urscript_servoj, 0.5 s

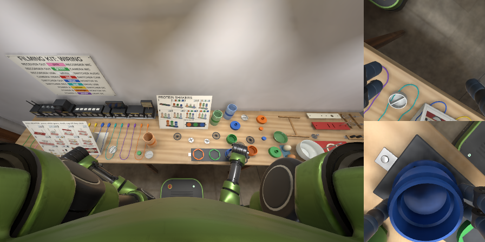R joints 26 -20 103 -16 -48 -154, 348 -378 43, -1 1 -100, -70 71 2, 69, tips 0 -42 145, 12 44 147, -12 43 147. L joints 58 -14 125 -34 -89 -126, 192 520 200, 0 0 -100, -48 88 0, 95, tips 0 57 145, 12 -56 146, -12 -56 146. Torso joints 815. Base. Camera 98 0 955, 51 0 -86, 0 -100 0
servoj([0.4598, -0.3408, 1.8062, -0.2841, -0.8320, -2.6861]) # right
rq_move(116) # right
set_thumb([0.000, -0.042, 0.145]) # right
set_index([0.012, 0.044, 0.147]) # right
set_middle([-0.012, 0.043, 0.147]) # right
servoj([1.0208, -0.2451, 2.1888, -0.5888, -1.5535, -2.1999]) # left
rq_move(63) # left
set_thumb([0.000, 0.057, 0.145]) # left
set_index([0.012, -0.056, 0.146]) # left
set_middle([-0.012, -0.056, 0.146]) # left
set_torso([0.815])
set_base([0.000, 0.000, 0.0000])

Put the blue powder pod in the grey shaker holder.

servoj([0.4675, -0.3567, 1.9086, -0.2599, -0.9098, -2.7240]) # right
rq_move(75) # right
set_thumb([0.000, -0.054, 0.145]) # right
set_index([0.012, 0.053, 0.147]) # right
set_middle([-0.012, 0.052, 0.147]) # right
rq_move(62) # left
set_base([0.000, 0.000, 0.0001])
